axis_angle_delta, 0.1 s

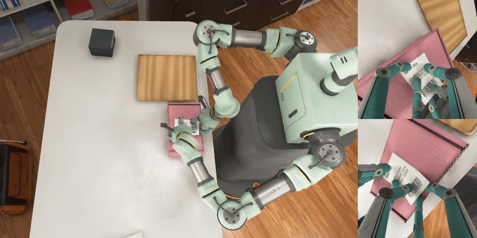R 412 -4 956, 35 -1 -94, -94 1 -35, 28, tips 0 -18 147, 18 16 148, -19 15 149. L 495 8 958, 0 -56 -83, -2 -83 56, 34, tips 0 24 147, 22 -12 147, -22 -13 147. Base. Camera 604 397 2100, -9 -35 -93, -100 4 8

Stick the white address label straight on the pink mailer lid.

right position: -0.6 0.0 0.1; rotation: 0.08 1.00 0.00 4.6; gripper: 2.3; thumb: 0.0 0.1 0.0; index: -0.2 -0.6 -0.1; middle: 0.2 -0.4 -0.1
left position: -0.1 0.1 -1.1; rotation: 0.39 0.90 0.18 0.7; gripper: 4.6; thumb: 0.0 0.0 0.0; index: 0.5 -1.4 0.3; middle: -0.2 -0.7 0.2
base: 0.0 0.0 0.0
